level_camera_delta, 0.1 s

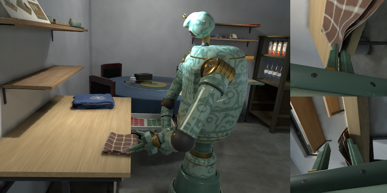R -23 583 1239, -94 -35 -2, -35 94 -2, 38. L -39 572 1037, -90 44 -2, 44 90 2, 4. Base. Camera 1397, 1 26 97, 100 -5 0

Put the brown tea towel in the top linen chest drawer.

R497500500 L500500500500500500497
